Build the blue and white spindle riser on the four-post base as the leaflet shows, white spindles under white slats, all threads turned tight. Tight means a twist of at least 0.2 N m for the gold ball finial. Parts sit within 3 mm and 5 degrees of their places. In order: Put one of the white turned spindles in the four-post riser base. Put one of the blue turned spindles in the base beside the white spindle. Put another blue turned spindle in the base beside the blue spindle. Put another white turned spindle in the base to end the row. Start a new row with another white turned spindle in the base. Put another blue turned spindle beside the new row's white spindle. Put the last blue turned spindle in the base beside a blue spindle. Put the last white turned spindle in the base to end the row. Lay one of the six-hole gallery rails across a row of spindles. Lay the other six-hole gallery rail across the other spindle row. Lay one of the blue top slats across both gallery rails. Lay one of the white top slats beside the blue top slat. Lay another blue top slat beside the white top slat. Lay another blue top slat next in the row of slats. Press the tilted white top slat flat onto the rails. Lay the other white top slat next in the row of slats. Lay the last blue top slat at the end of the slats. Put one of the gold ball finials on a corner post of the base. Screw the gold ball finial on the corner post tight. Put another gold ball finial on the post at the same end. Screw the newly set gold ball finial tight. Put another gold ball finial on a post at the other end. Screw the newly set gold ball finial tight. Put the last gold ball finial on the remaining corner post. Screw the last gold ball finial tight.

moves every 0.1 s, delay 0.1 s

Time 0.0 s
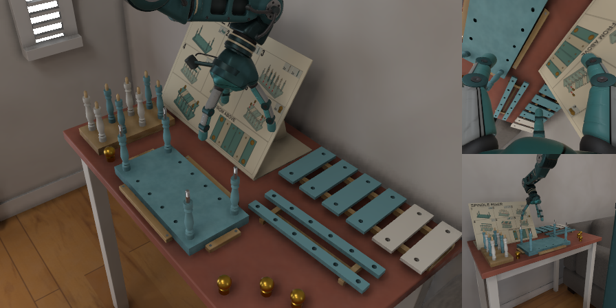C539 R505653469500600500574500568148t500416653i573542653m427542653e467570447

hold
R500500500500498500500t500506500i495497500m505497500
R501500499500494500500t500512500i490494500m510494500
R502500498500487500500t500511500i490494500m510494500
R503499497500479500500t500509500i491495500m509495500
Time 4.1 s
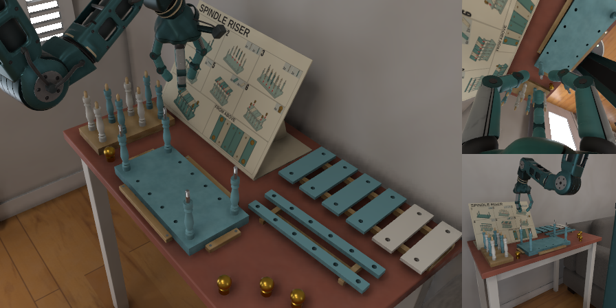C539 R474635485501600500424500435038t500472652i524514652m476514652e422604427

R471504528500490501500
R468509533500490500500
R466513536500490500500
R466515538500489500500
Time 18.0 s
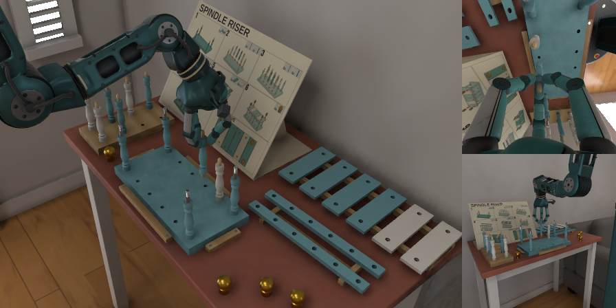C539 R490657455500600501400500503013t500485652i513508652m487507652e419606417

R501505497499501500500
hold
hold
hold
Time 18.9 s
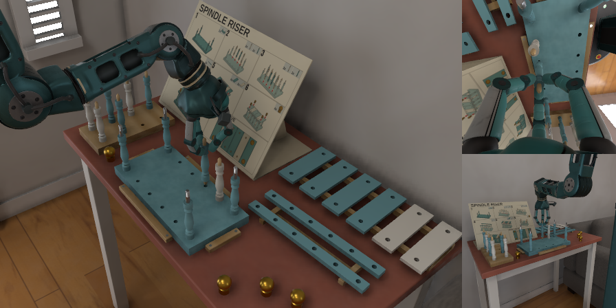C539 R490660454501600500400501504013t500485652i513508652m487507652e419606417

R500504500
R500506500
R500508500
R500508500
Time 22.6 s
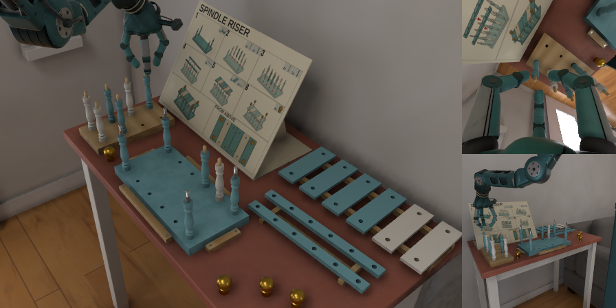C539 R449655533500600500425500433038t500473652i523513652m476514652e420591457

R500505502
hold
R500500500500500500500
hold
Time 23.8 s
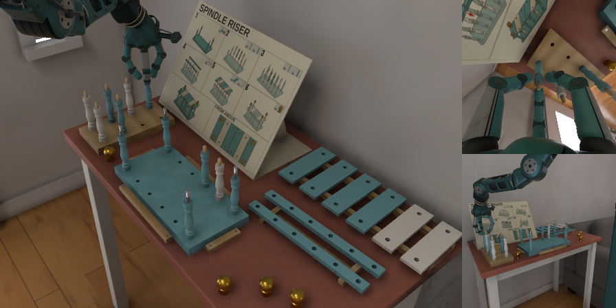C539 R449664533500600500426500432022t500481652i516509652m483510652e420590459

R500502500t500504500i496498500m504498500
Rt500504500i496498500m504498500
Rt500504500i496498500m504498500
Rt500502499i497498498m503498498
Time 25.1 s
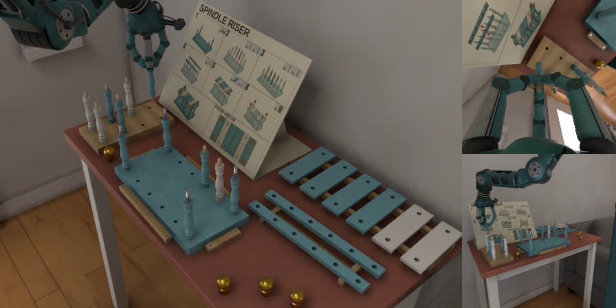C539 R455651527500600501422500438013t500485651i513507652m487507652e422594452

R534501464500512500500
R535502462500512500500
R532503459499512500500
R528503458499512500500
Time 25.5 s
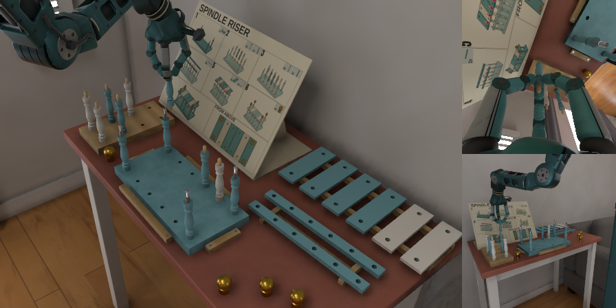C539 R470651511500600500412500452013t500485651i513507652m487507652e425599442

R521503455500512500500
R516502452500513500500
R511503450499513499500
R508503449499512499500
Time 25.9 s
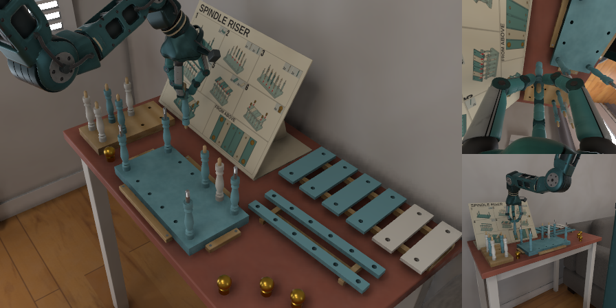C539 R479652491500600501405500470013t500485651i513507652m487507652e424603430

R506505451499511500500
R506507454499511500500
R505509463500509500500
R503510473500507500500
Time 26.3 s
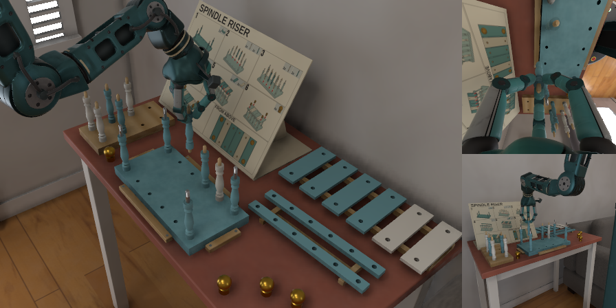C539 R481655471500600500401500486013t500485651i513507652m487507652e419606420

R502510484499504500500
R501508492
R500505497
hold
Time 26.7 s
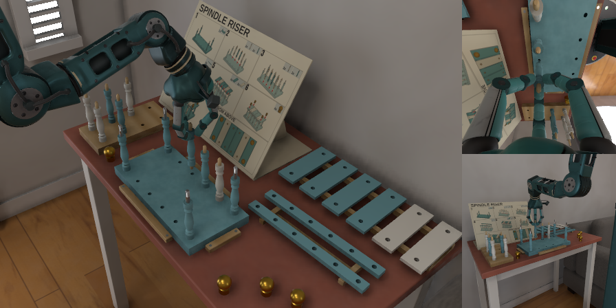C539 R482658465500600500400500491013t500485651i513507652m487507652e417607418

hold
hold
R500501500
R501503500500500499500
R501504500
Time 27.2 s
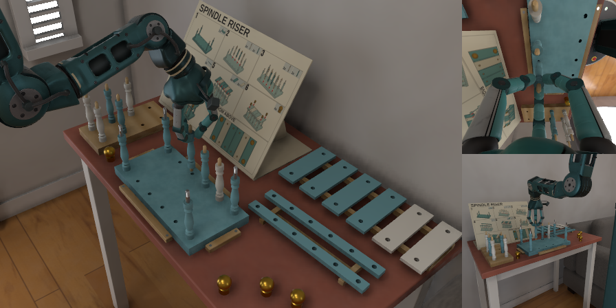C539 R482659464500600500400500491013t500485651i513507652m487507652e417607417

R500504500
R500504500
R500505500
R500506500
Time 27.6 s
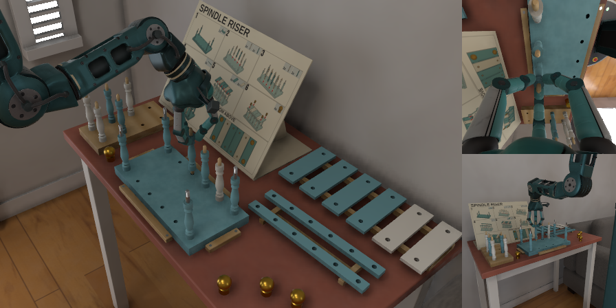C539 R482661464501600500400501491013t500485651i513507652m487507652e417607417

R500507500i491494495m509494496
R500508500
R500507500
R500503500501500499500
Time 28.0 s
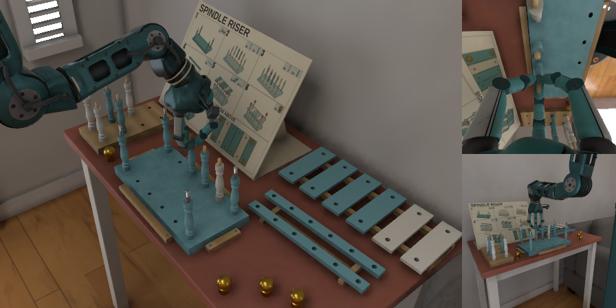C539 R482664464501600500400501491013t500485652i513507652m487507652e417607417

hold
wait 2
Rt500504499i495497498m505497498
Rt500499500i499500500m501500500
Ri501500500m499500500
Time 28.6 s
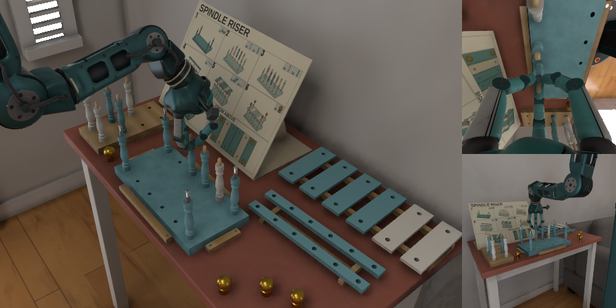C539 R482664464501600501400502491015t500484652i513508652m487508652e416607417

R500500500t500498500i501501500m499501500
R500496500t500498500i502501500m498501500
R500489501t500497500i502501500m497501500
R499481503t500492500i508504500m492505500
R496474505t500492500i508505500m492505500
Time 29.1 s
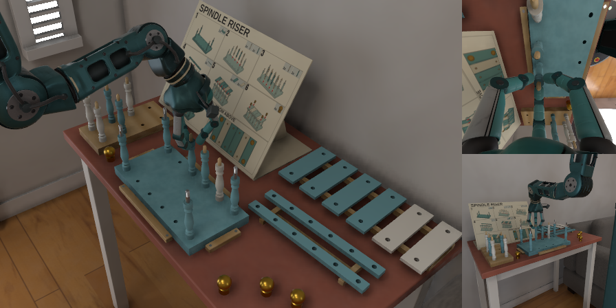C539 R482661465501600501400501491020t500481652i516509652m484509652e416607417

R491473512
R486475520499499501500t500497500
R479483530499498501500
R474491537500498501500
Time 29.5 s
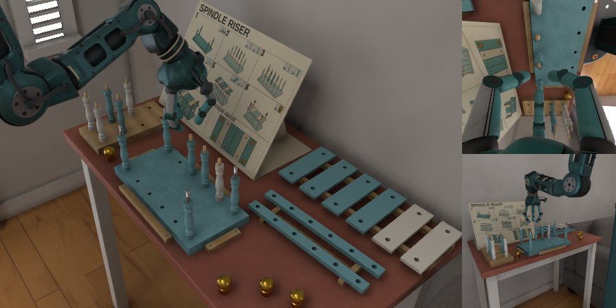C539 R478650471501600500401501490037t500473652i523513652m477513652e417606421

R471495541500498500500
R469497542500497500500
R469498543500497501500
R469498543500497501500
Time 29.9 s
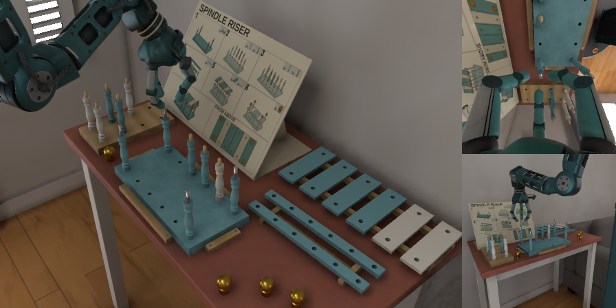C539 R466648486502600500401502487037t500473652i523513652m477513652e418605427

R469498543500497501500
R469498543501497501500
R470497542501498501500
R470498541500498501500
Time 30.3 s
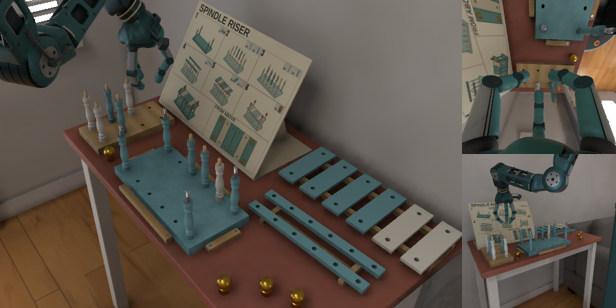C539 R451648507501600500402501482037t500473652i523513652m477513652e416600443

R473504537500498500500
R477510531501498500500
R483515523501498501500
R489516515
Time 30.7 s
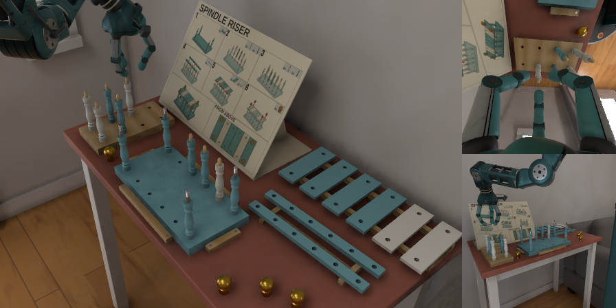C539 R440650522500600500402500479037t500473652i523513652m477513652e414594454

R495515507
R499513502
R500507500
hold
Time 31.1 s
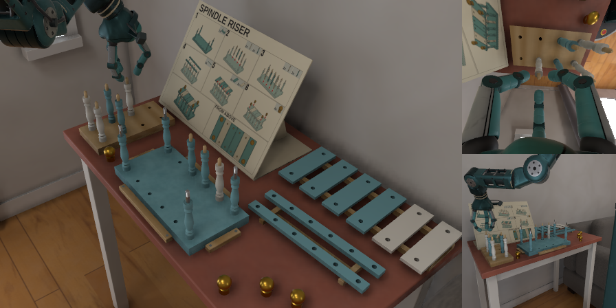C539 R438656525500600500402500479037t500473652i523513652m477513652e413593456

hold
R500503500t500504500i496498500m504498500
R501508500
R501513500500499499500t500504500m504497500
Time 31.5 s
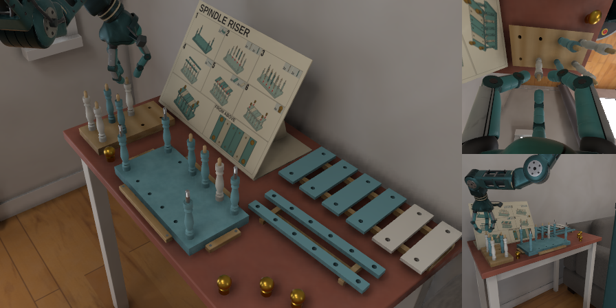C539 R438658525500600500402500479032t500476652i521512652m479512653e413593456

R501516500t500504500i496498500m504497500
R500514500t500504500i496498500m504497500
R500510500t500504500i496498500m504497500
Rt500504500i496498500m505497500
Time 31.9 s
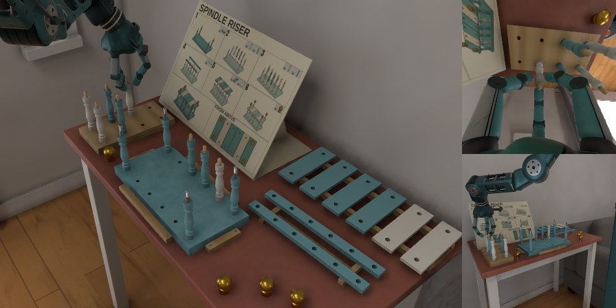C539 R438664525501600500402501478022t500481652i517510652m484509653e413592457

R500502499t500504500i496498500m505497500
Rt500504500i496498500m505497500
Rt500504500i496498500m502499499
R500500500t500502499i497498498m504498498
R500500500t500504497i493496495m508495495
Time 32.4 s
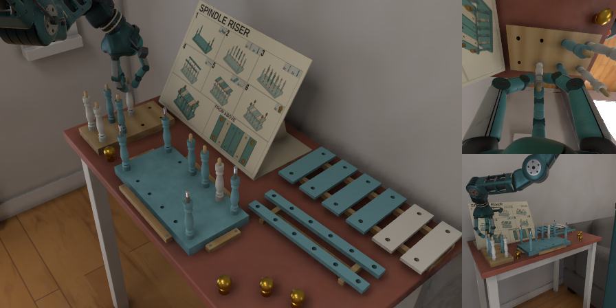C539 R438664525501600500402501478015t500484653i514508653m487507653e413592457

R500496500t500507496i489494493m512493493
R500491500
R500484499i490494495
R501479498500501500500t500507497
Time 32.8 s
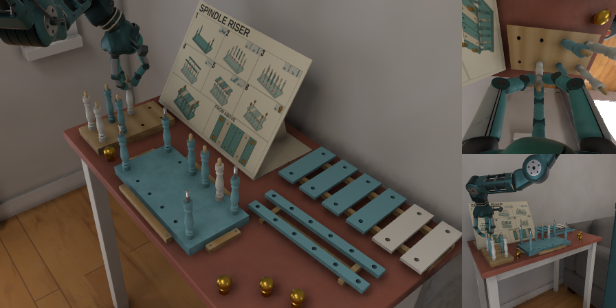C539 R438662525501600500402501478013t500484652i513508652m488507652e413593456

R503477495500502500500
R505480490499504500500
R507487487499505501500
R508493487500505500500
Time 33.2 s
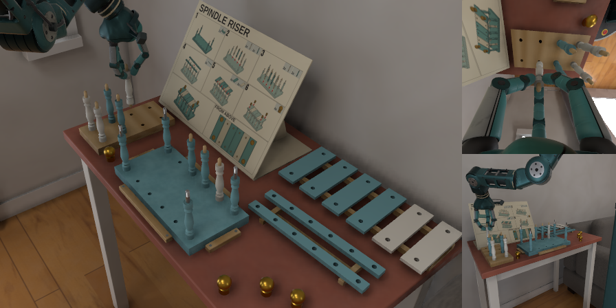C539 R439654523501600500402501481013t500484652i513508652m488507652e413595454

R507499488500505500500
R504502491500504500500
R502501496
hold
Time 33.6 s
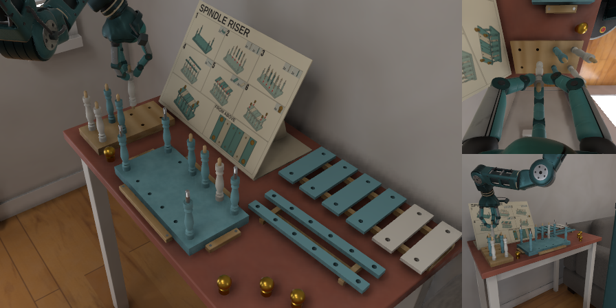C539 R442652517500600500401500488013t500484652i513508652m488507652e414597450

hold
hold
B500500495
B498500482
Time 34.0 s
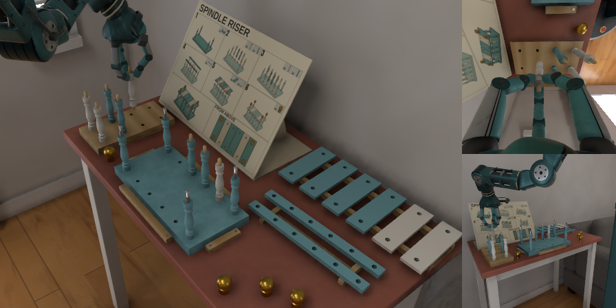C539 R442652517500600500401500488013t500484652i513508652m488507652e414597450

R501500499 B497500463
B495500448
B495500440
R501500499 B495500441
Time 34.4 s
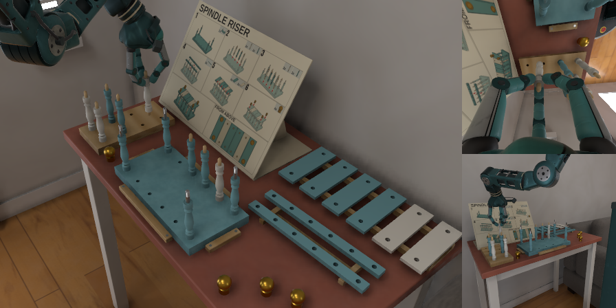C539 R458652508500600500400500502013t500484652i513508652m488507652e420597445

B496500450
B497500467
R499500501 B498500486
R498500502
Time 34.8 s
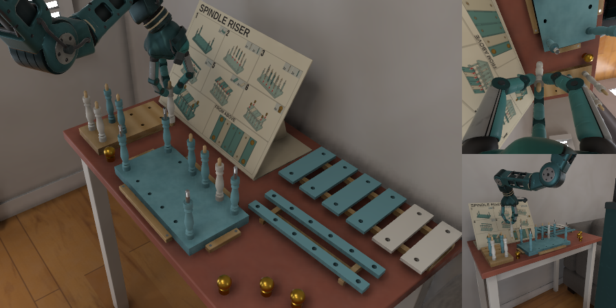C539 R469652499500600500401500513013t500484652i513508652m488507652e425597441

Ri491494496m510494495
hold
hold
Ri491494495
